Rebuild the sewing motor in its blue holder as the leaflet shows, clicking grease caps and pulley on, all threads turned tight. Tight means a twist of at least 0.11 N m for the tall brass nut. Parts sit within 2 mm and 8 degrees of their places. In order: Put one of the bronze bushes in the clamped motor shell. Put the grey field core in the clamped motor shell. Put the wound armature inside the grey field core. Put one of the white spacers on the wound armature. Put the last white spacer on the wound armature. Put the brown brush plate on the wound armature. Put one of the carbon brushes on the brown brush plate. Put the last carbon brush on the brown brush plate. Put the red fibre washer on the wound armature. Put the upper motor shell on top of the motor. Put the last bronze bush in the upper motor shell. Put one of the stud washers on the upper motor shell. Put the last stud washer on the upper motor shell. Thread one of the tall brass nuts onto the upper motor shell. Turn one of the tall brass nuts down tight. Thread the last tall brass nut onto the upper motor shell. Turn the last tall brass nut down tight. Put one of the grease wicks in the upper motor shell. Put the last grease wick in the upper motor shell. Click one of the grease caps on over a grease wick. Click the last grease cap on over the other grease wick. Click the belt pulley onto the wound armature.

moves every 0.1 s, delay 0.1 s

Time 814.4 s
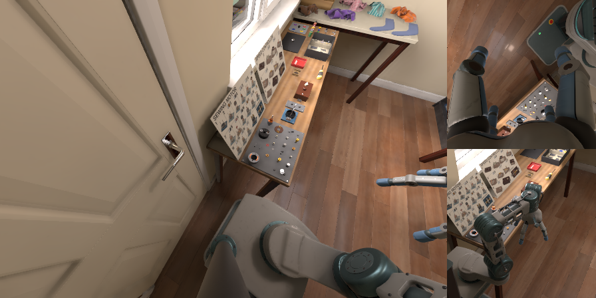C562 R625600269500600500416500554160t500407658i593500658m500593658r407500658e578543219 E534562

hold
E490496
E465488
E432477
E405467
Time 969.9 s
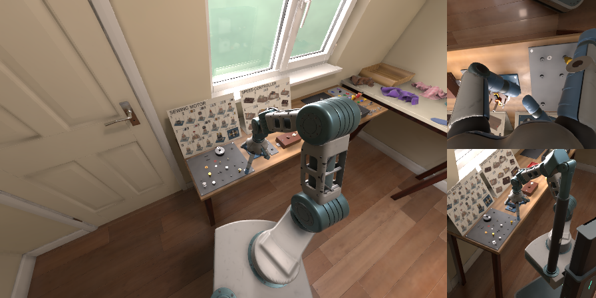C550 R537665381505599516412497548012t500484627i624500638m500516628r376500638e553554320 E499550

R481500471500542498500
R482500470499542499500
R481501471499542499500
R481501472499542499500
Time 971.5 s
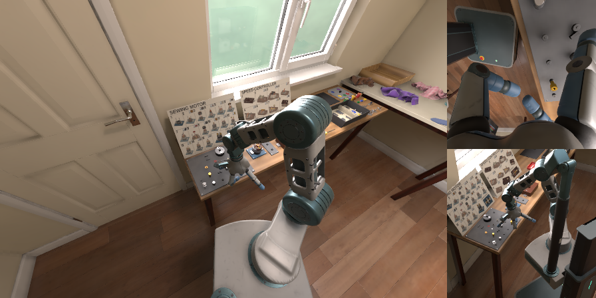C550 R516669346517598488558500581012t500484627i624500638m500516628r376500638e539553318 E499550

R500500500
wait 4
R500508501
R500516501
R499518501
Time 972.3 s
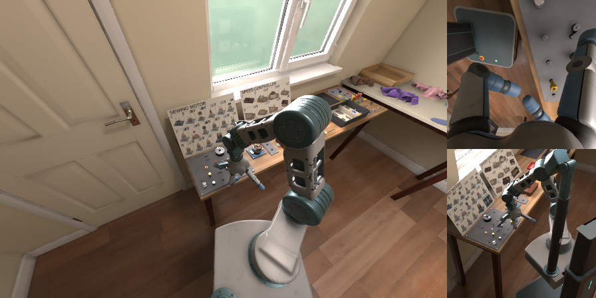C550 R516672347517598488558500582012t500484627i624500638m500516628r376500638e537555321 E499550

R500514500
R500510500
R501507499
R505503496
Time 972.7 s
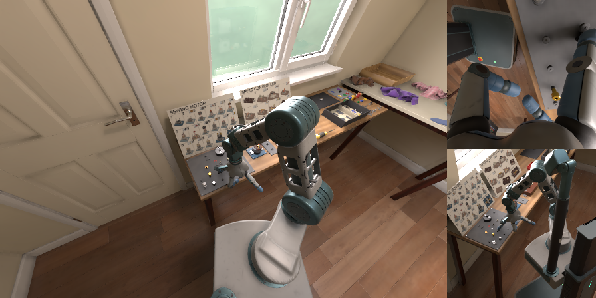C550 R516677347517598488558500582012t500484627i624500638m500516628r376500638e535556323 E499550

R509501492
R512500491
R512500490
R512500491
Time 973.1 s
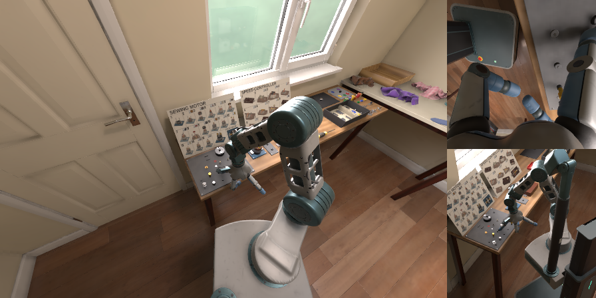C550 R520678344517598488558500582012t500484627i624500638m500516628r376500638e538555320 E499550

R512500491
R512500491
R509500492
R505500496
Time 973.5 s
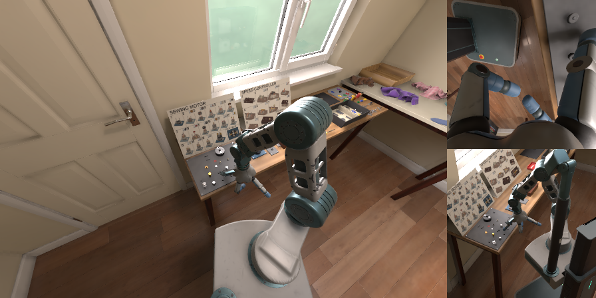C550 R525678340517598488558500582012t500484627i624500638m500516628r376500638e541554318 E499550

R502499499
R501495500
R500492500
R500492500
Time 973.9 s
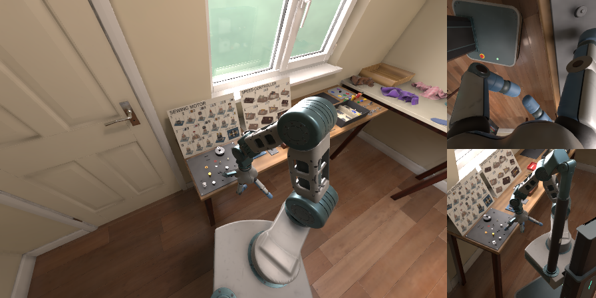C550 R526677339517598488558500582012t500484627i624500638m500516628r376500638e543553317 E499550

R500494500
R500496500
hold
hold
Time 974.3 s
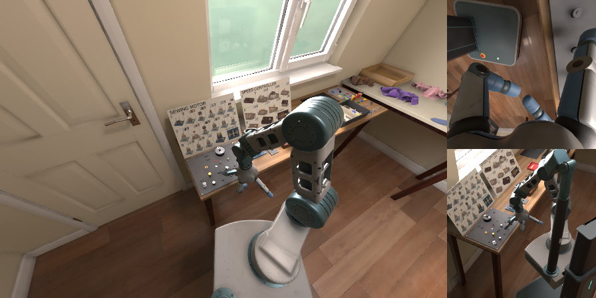C550 R526674339517598488558500582012t500484627i624500638m500516628r376500638e543552316 E499550

hold
R494494504502499502500t500499500m500501500
R486489510503499505500
R475490518505498508500
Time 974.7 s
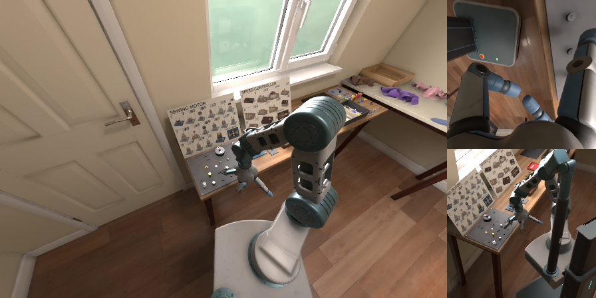C550 R523672341514599490557500582013t500484628i624500638m500516628r376500638e545551314 E499550

R467495525508498511500e501504500
R464500527509498512500
R466503524508498512500
R470507521506498510500
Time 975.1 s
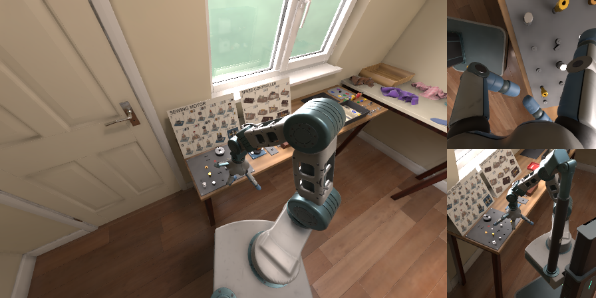C550 R508672352498600502555500584014t500483628i624500638m500516628r376500638e543553316 E499550

R478511516505498508500
R487512510504499505500
R494511505502500503500
R498507502
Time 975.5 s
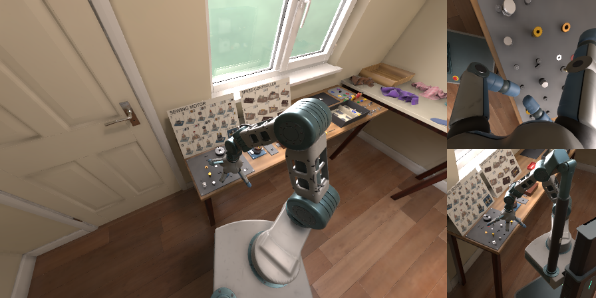C550 R501676357491599506553500585014t500483628i624500638m500516628r376500638e540555319 E499550

hold
hold
hold
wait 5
R493497505499495498500
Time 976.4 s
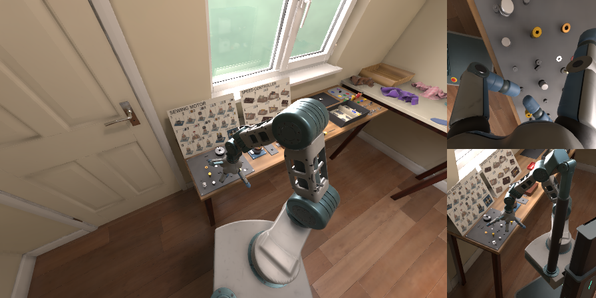C550 R501677357490599506553500585014t500483628i624500638m500516628r376500638e540556320 E499550

R485495511498490497500
R480498515498487496500
R480502516498487495500
R485506512499490496500
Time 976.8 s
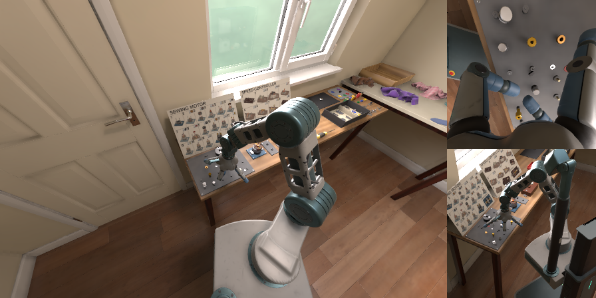C550 R495676361494600503540500592014t500483628i624500638m500516628r376500638e533559325 E499550

R491508507499494498500
R497506502
hold
hold
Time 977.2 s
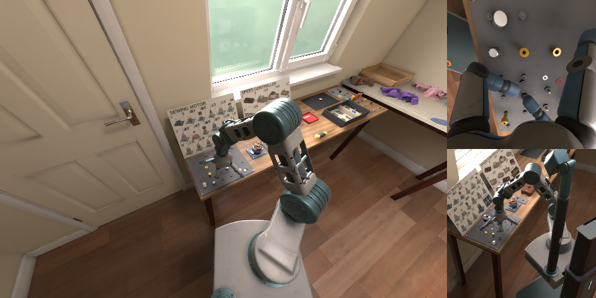C550 R492678364497600501533501594014t500483628i624500638m500516628r376500638e529561328 E499550

hold
hold
Ri504500495r496500495
hold
Ri504500496r496500496
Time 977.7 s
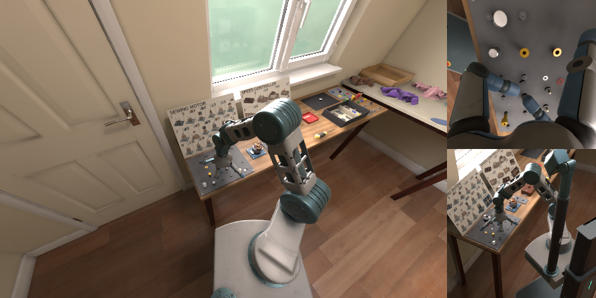C550 R492678364496600501533500594014t500483628i626500636m500516628r374500636e529561328 E499550

hold
hold
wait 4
R500507501
R500515501500500499500
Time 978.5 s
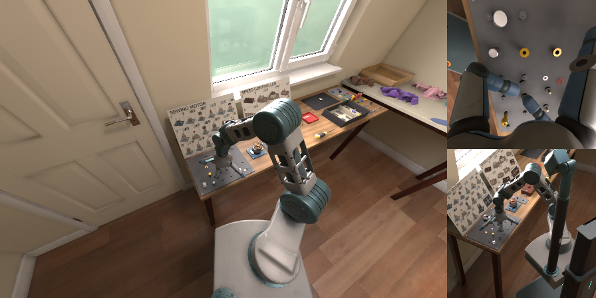C550 R492679364496600501533500594014t500483628i629500633m500516628r371500634e529562329 E499550

R500518501
R499516500
R500512500
R500508500
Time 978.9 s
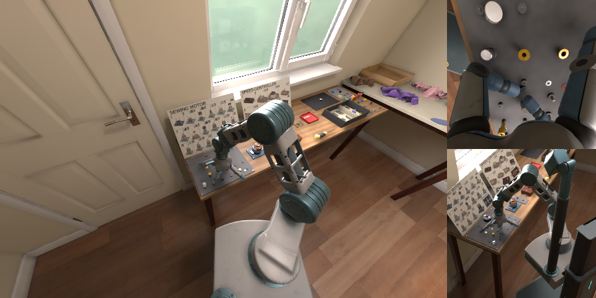C550 R492686364497600501533500594014t500483628i629500633m500516628r371500634e526565332 E499550

R500504500
hold
hold
Rt500505500i495500505m500495500r504500504
hold
